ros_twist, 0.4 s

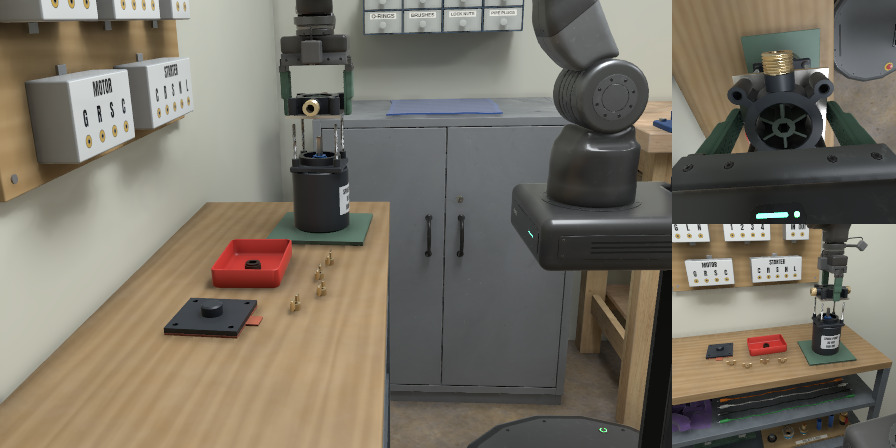R 532 -13 223, 0 0 -100, -99 11 0, 94. Camera 439 1136 370, 6 -95 -30, -100 -5 -3

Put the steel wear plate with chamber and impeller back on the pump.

twist: {linear: {x: 0.002, y: 0.002, z: -0.028}, angular: {x: 0.00, y: 0.00, z: 0.00}}
gripper: {position: 0.084}
